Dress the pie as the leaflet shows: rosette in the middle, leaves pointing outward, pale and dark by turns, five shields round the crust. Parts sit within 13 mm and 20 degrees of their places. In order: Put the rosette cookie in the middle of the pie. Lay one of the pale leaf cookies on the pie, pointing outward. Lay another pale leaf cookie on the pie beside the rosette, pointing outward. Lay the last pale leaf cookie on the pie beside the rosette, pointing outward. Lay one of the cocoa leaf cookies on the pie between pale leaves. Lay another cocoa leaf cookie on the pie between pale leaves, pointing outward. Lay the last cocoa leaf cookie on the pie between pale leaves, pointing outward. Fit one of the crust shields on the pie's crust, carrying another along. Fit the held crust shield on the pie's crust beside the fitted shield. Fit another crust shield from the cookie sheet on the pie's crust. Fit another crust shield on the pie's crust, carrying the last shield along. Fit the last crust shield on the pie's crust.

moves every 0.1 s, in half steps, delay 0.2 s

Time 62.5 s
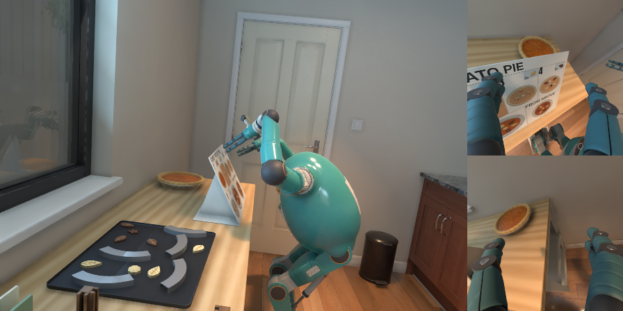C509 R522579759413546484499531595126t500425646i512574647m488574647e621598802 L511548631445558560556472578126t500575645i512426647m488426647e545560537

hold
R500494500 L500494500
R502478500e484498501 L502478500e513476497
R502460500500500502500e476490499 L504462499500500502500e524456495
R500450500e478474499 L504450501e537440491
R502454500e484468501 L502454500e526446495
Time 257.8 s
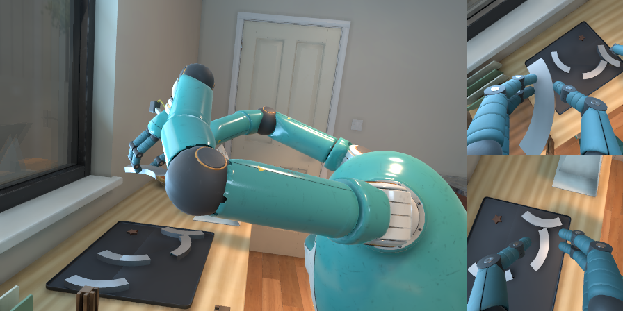C509 R476582503495585553598494519043t500469645i512529647m488530646e530516525 L453541438452585523563515576026t500522645i512480646m488476646e494527360

R499588492503506492500 L463498466500484502500
R498568498503504494500
R500538500
R500512500500500498500
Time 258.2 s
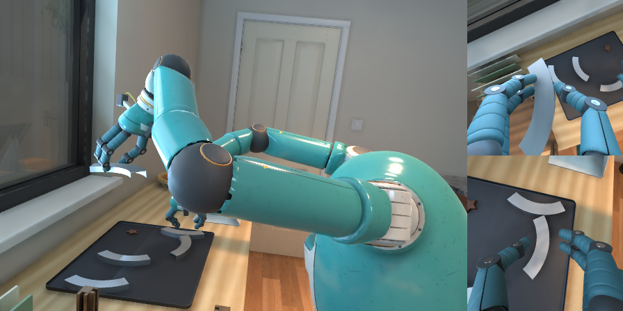C509 R476603500504583555598486513043t500469645i512529647m488530646e524530517 L440539427449585514548515587027t500522645i512479646m488476646e495526358

R500500500
hold
hold
L500500500
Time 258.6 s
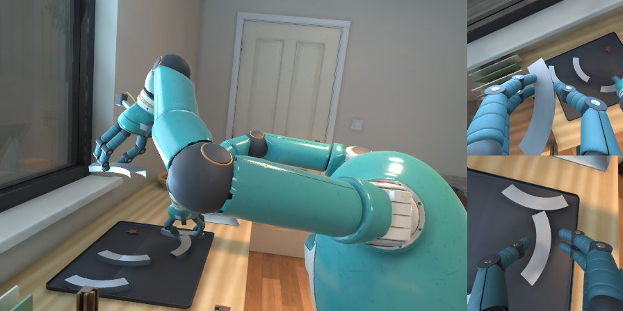C509 R476608500506583556598484512043t500469645i512529647m488530646e524534515 L440539427448585513547515587027t500522645i512479646m488476646e495526358

R500508498
R500522496
R500534498
R500538500500498502500
R500534500
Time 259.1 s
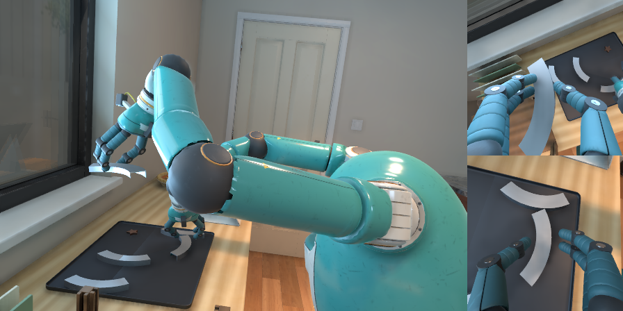C509 R476610500506583556598484512043t500469645i512529647m488530646e523535515 L440539427449585513548515587027t500522645i512479646m488476646e495526358

R500526500
R500516500
hold
hold
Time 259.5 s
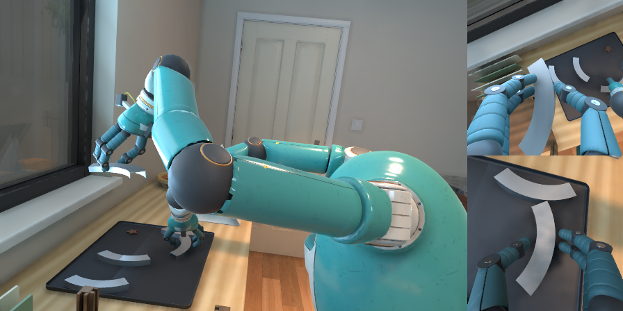C509 R476617500505583556598485513043t500469645i512529647m488530646e523540514 L440539427449585513548515587027t500522645i512479646m488476646e495526358

hold
hold
hold
Rt500508500i500491500m500492500
Rt500501500i500499500m500499500
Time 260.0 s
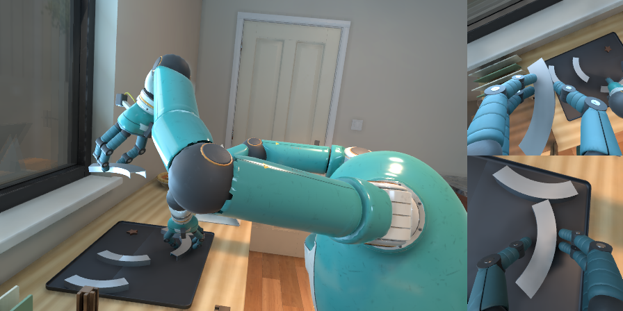C509 R476618500505583556598485513043t500469645i512529647m488530646e523540514 L440539427449585513548515587027t500522645i512479646m488476646e495526358

Rt500505499i500496499m500497499
Rt500507498i500495498m500495499
Ri500494499
hold
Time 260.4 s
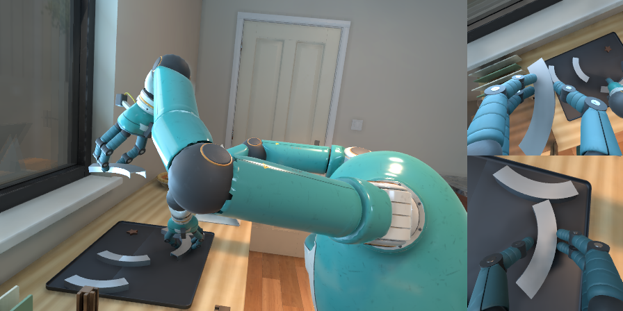C509 R476618500505583556598485513035t500474645i512525646m488526646e523540514 L440539427449585513548515587027t500522645i512479646m488476646e495526358

Ri500497500m500496500
Rt500504500
R500494500m500495499
R500482500i500497499
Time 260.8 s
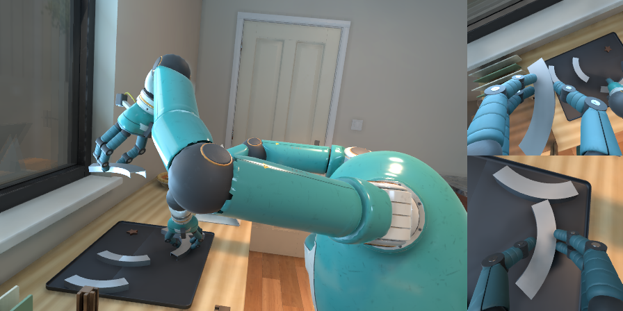C509 R476618500505583556598485513028t500477644i512521646m488524646e523540514 L440539427448585513548515587027t500522645i512479646m488476646e495526358

R500464500500496500500t500505499i500496499m500494499
R500450502500490500500
R502436502498480498500
R504422502498470498500
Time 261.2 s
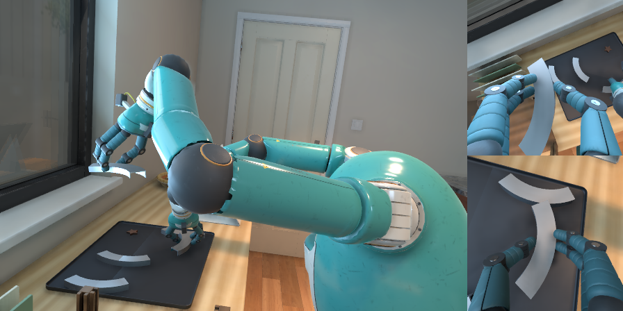C509 R476614500504583556598485514028t500478645i512521646m488523646e523537515 L440539427449585513548515587027t500522645i512479646m488476646e495526358

R503412506500466500500
R503410508500464500500
R501410510500464498500
R501410514500464498500
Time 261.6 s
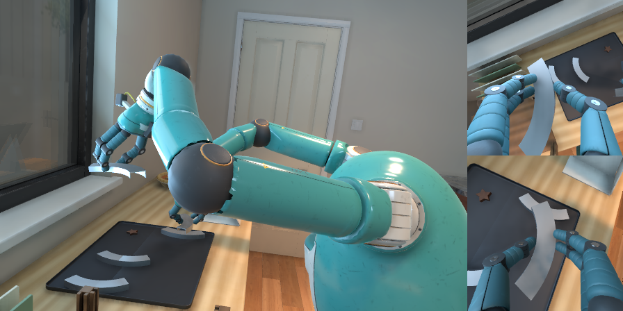C509 R476597501493583555593485534027t500478645i512521646m488523647e527525522 L440539427449585513548515587027t500522645i512479646m488476646e495526358

R502412516498464498500
R502412520498464498500
R502414524500462498500e546448543
R503416530500462498500
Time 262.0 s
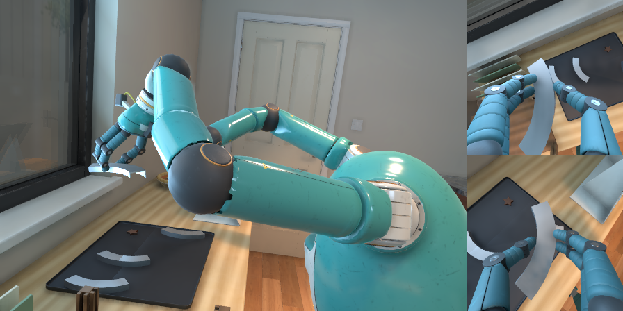C509 R476575504477584549577485562027t500478645i512521646m488523647e534512531 L440539427449585514548515587027t500522645i512479646m488476646e495526358

R503418536500464498500
R500420544500464500500
R501426554498464500500
R502436564498464498500
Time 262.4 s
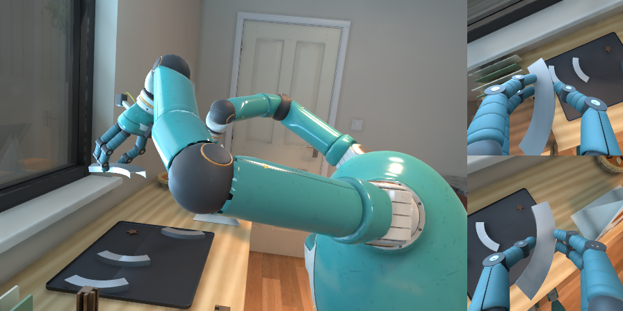C509 R476556511465584541556484581027t500478645i512521646m488523647e545502541 L440539426449585514548515587027t500522645i512479646m488476646e495526358

R501448572500464498500
R498460580500462500500
R498474584500462500500
R500486586500464498500e558518548
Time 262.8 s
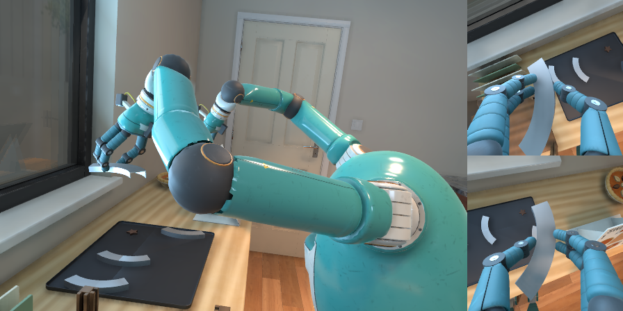C509 R476544523457585531535485592027t500478645i512521646m488523647e558500554 L440539427449585514548515587027t500522645i512479646m488476646e495526358

R500494566500474500500e545512532
R501498532500488500500
hold
R498504498
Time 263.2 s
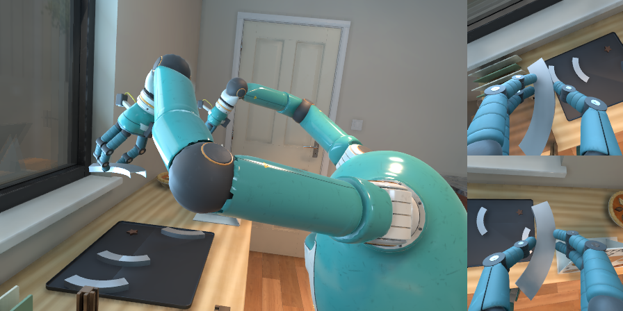C509 R476540541450585518510485598027t500478645i512521646m488523647e569504564 L440539427448585513548515587027t500522645i512479646m488476646e495526358

hold
hold
hold
hold
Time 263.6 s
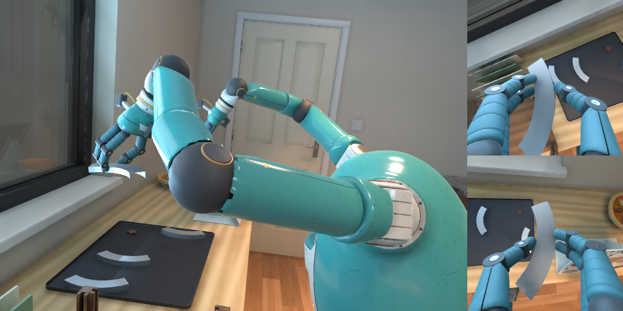C509 R475540541450585518509485598027t500478645i512521646m488523647e570504565 L440539427449585513548515587027t500522645i512479646m488476646e495526358

B499498501
B499496502
B499495502
B498494503
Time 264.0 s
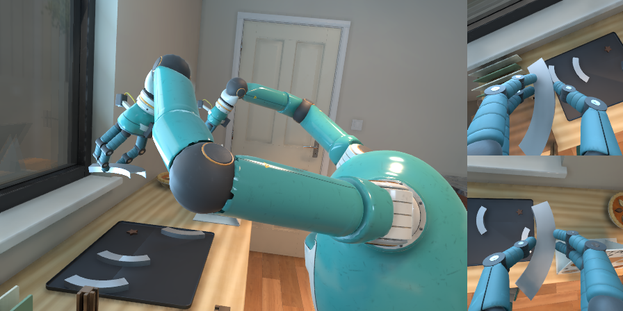C509 R475540541450585518509485598027t500478645i512521646m488523647e570504565 L440539426449585513547515587027t500522645i512479646m488476646e496526358

B498493504
B497492504
B497491505
B497489506
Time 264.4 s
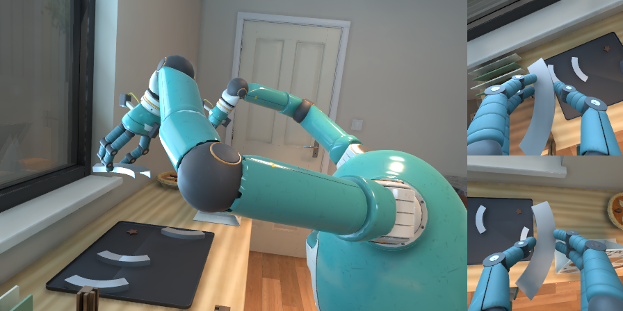C509 R476540542450585517508485599027t500478645i512521646m488523647e570504567 L442539427448585513546515587027t500522645i512479646m488476646e498526359

B496488506
B496487507
B496485508
B495484508
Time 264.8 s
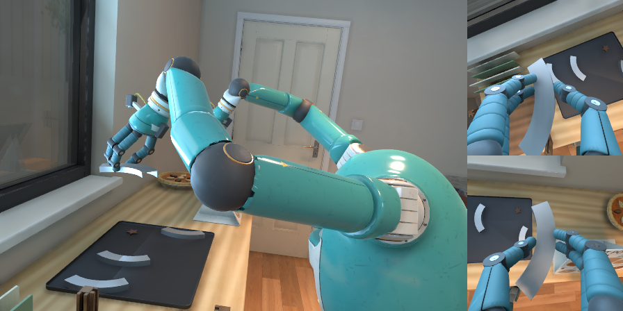C509 R477540545450585516506485599027t500478645i512521646m488523647e571504570 L445539429448585512545515588027t500522645i512479646m488476646e502526362

B494483508
B494482509
B494480510
B494479511
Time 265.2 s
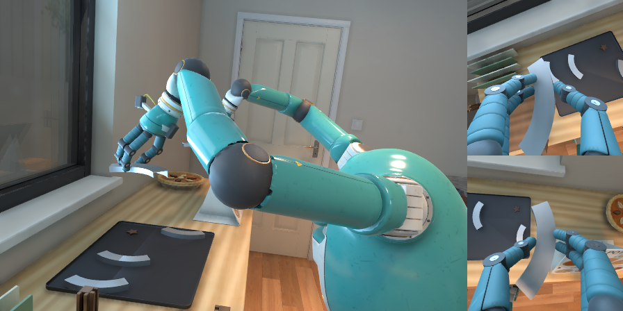C509 R479540548449585515504485599027t500478645i512521646m488523647e572504576 L450539432448585511543515589027t500522645i512479646m488476646e508526365

B494478511
B494478512
B493477512
Rt500506498i500498500m500494498 B492475513
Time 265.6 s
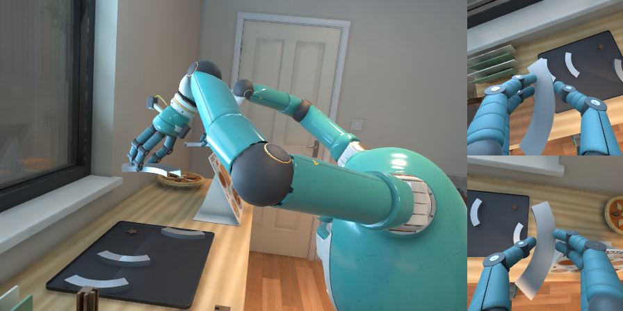C509 R480540552449585514501485599027t500478645i512521646m488523647e573504583 L455539434448585509540515590027t500522645i512479646m488476646e516526371

B492474513
B492473514
B492472514
B491471515
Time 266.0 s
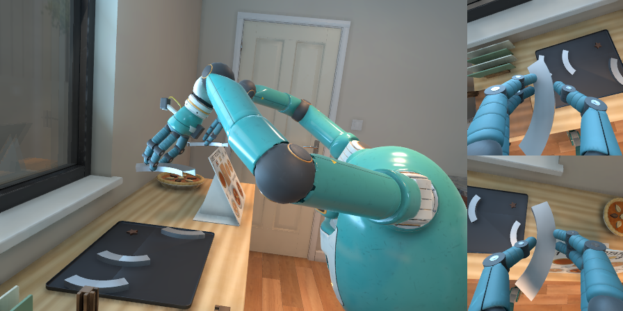C509 R483540557448585511497485599027t500478645i512521646m488523646e573504591 L463539439447585507536515592027t500522645i512479646m488476646e525526377

B491470515
B491469516
B491468516
B490468516
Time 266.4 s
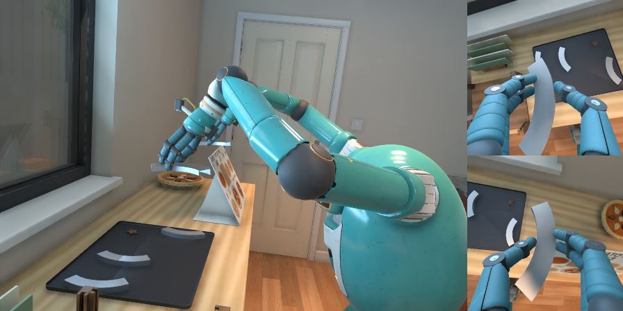C509 R485540563448585509492485599027t500478645i512521646m488523646e574504601 L470539444447585504532515594027t500522645i512479646m488476646e535526385

B490467517
B490466518
B490466518
B490465518
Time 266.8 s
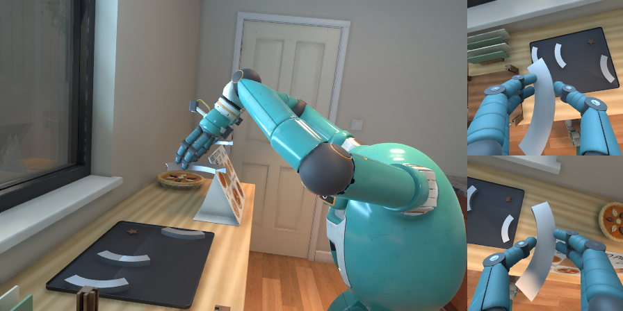C509 R487540569448585507488485598027t500478645i512521646m488523646e574504613 L477539449447585502527515595027t500522645i512479646m488476646e546526395

B489464518
B489463519
B489463519
B489462519
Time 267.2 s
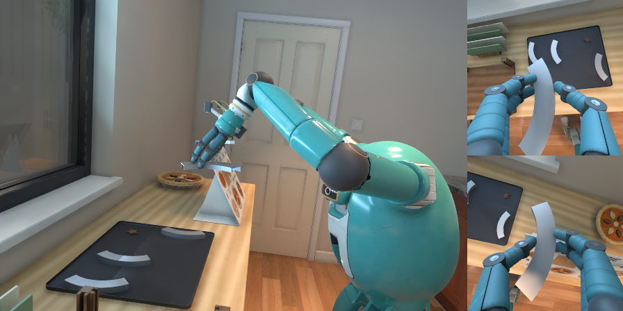C509 R489540577447585503481485597027t500478645i512521646m488523646e573504625 L487539457447585499521515597027t500522645i512479646m488476646e558526405

B489462519
B489462520
B488461520
B488460520
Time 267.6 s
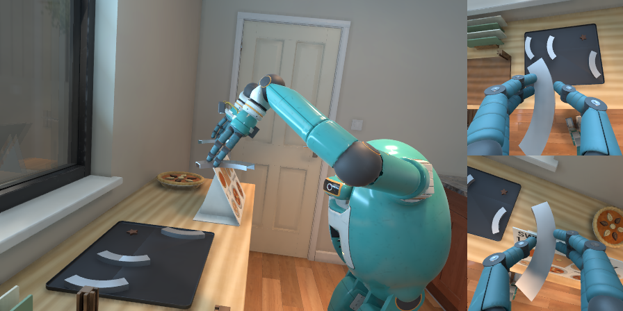C509 R490540585447585500476485596027t500478645i512521646m488523646e571504638 L496539466447585495516515598027t500522645i512479646m488476646e569526418

B488460520
B489460521
B489460521
B488460521
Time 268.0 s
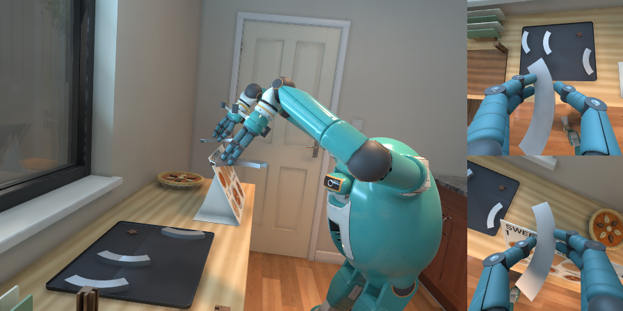C509 R491540594447585497470485594027t500478645i512521646m488523646e569504651 L504539475447585492509515598027t500522645i512479646m488476646e581526432

B488459520
B488459520
B488459521
B488459521
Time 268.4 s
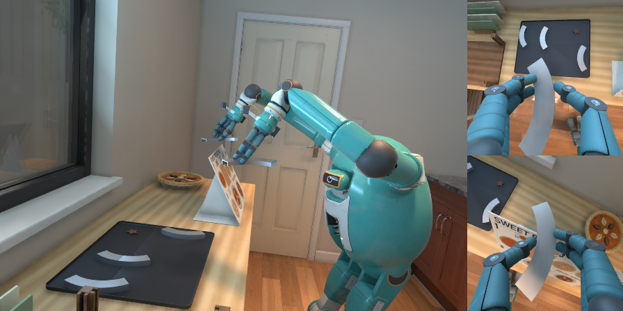C509 R492540601448585494464485592027t500478645i512521646m488523646e566504665 L511539483448585489504515599027t500522645i512479646m488476646e591526446

B488459521
B488459521
B488459521
B488460521
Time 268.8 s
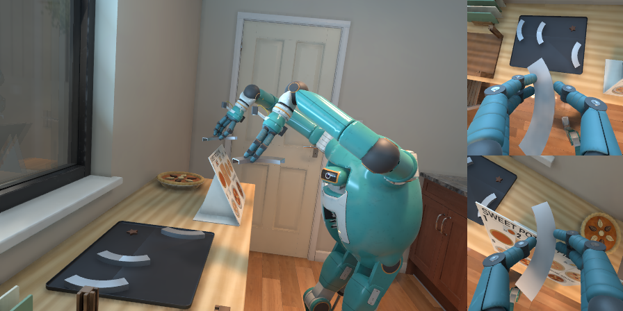C509 R492540612448585490458485589027t500478645i512521646m488523646e561504678 L520539495449585485497515599027t500522645i512479646m488476646e601526462

B488460521
B488460521
B488460520
B489460520
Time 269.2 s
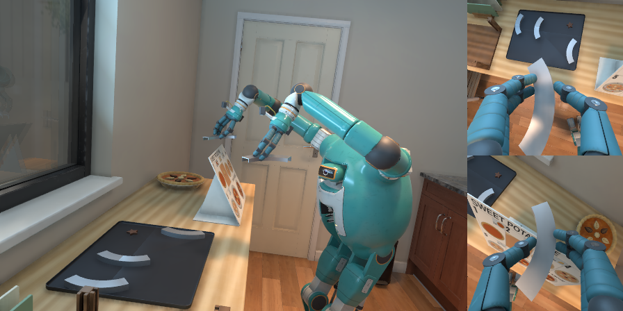C509 R491540620449585487452485586027t500478645i512521646m488523646e556504691 L527539506450585482490515598027t500522645i512479646m488476646e610526478

B489460520
B489461520
B488462520
B488462520
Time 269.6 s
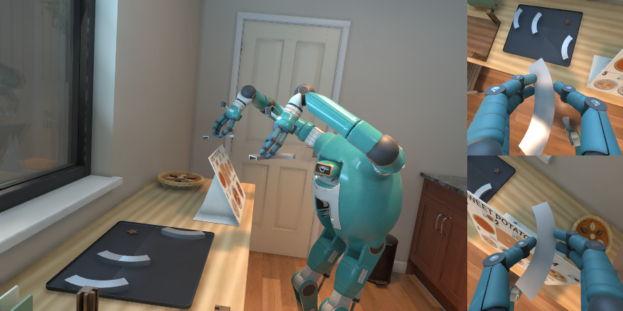C509 R490540629450585483447485583027t500478645i512521646m488523646e550504704 L532539517451585479484515598027t500522645i512479646m488476646e617526495

B489462519
B489463519
B489464518
B490464518
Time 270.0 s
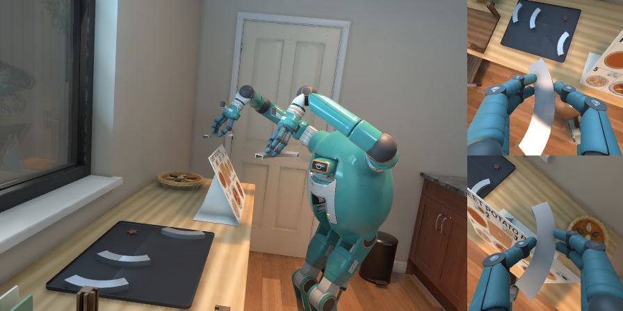C509 R488540637451585480442485580027t500478645i512521646m488523646e544504716 L538539528452585476478515596027t500522645i512479646m488476646e624526511

B490464518
B490465518
B490466517
B490467517
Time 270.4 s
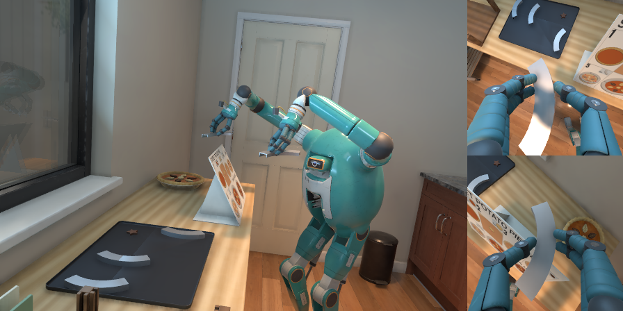C509 R486540644452585478437485576027t500478645i512521646m488523646e538504726 L542539538454585473473515595027t500522645i512479646m488476646e629526526

B490468517
B491469516
B491470515
B491470515
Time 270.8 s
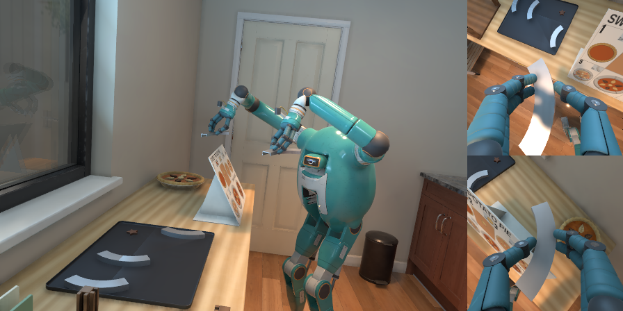C509 R484540650453585476434485573027t500478645i512521646m488523646e531504736 L545539547455585471468515594027t500522645i512479646m488476646e633526541

B491471515
B492472515
B492473514
B492474513
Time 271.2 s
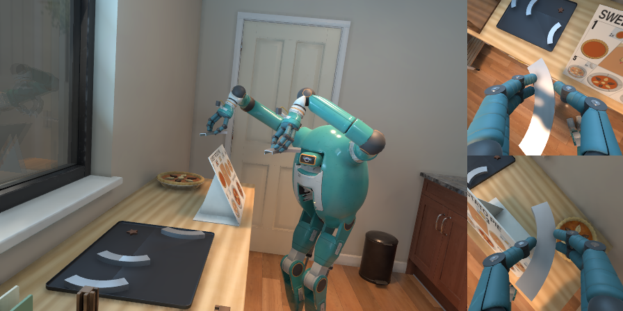C509 R482540657455585473430485570027t500478645i512521646m488523646e525504744 L548539557457585469464515592027t500522645i512479646m488476646e635526554

B493475512
B493476512
B493478512
B493479511
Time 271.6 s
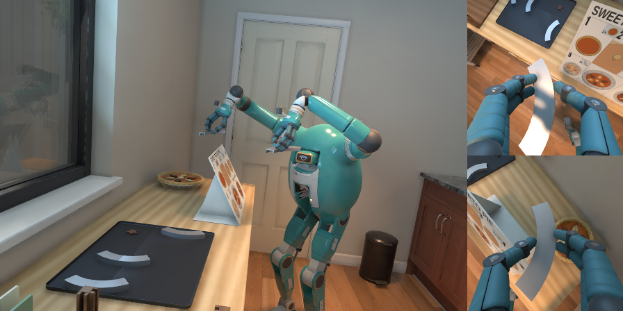C509 R479540662456585471427485567027t500478645i512521646m488523646e519504751 L549539565458585467460515590027t500522645i512479646m488476646e637526566

B494479511
B494480510
B494482509
Rt500505499i500497499m500493498 B495483509
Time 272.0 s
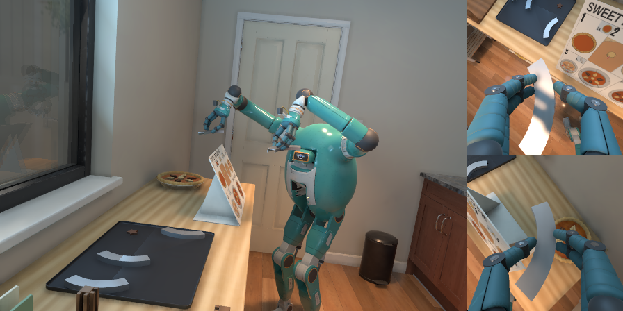C509 R478540666457585470425485564027t500478645i512521646m488523646e514504756 L551539571459585466457515589027t500522645i512479646m488476646e638526576

B496484508
B496486507
B496487507
B496488507
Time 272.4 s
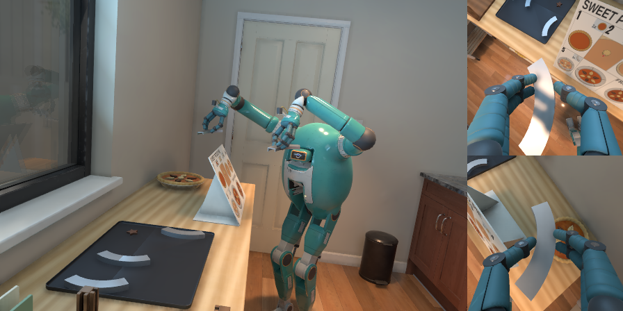C509 R476540670458585469423485563027t500478645i512521646m488523646e509504761 L551539577460585465454515588027t500522645i512479646m488476646e639526583

B496489506
B497490505
B498492504
B498493503
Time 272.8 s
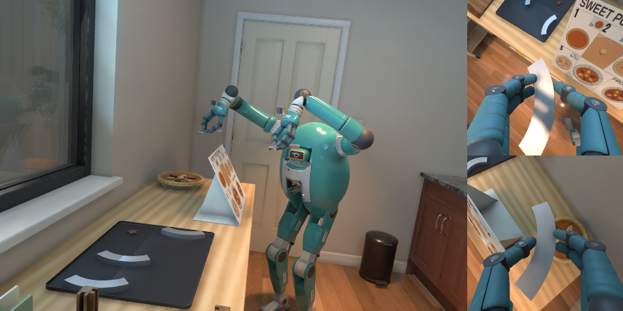C509 R475540672458585468422485561027t500478645i512521646m488523646e506504764 L552539580461585464453515587027t500522645i512479646m488476646e640526589

B498494503
B498496502
B499497501
hold
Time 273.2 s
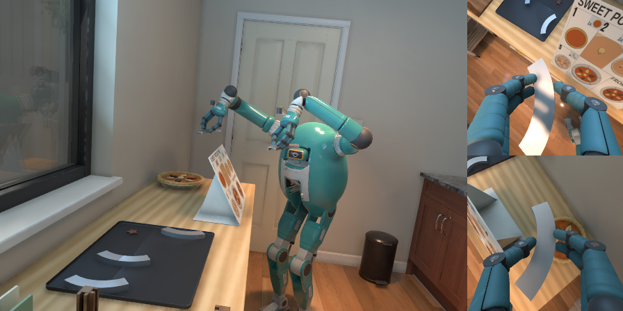C509 R474540673459585467422485560027t500478645i512521646m488523646e504504765 L552539582461585463452515586027t500522645i512479646m488476646e640526592

hold
hold
hold
hold
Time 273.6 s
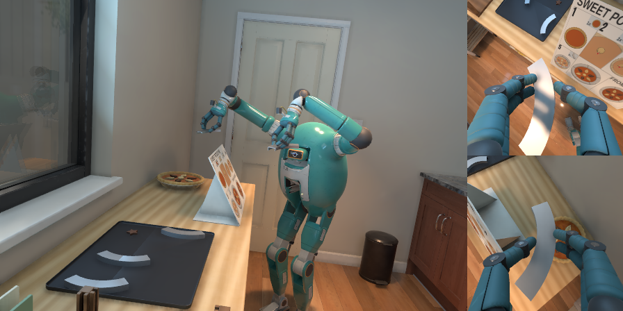C509 R474540673459585467422485560027t500478645i512521646m488523646e504504766 L552539583461585463452515586027t500522645i512479646m488476646e640526593

hold
hold
B501499502
B508494509
B517487519
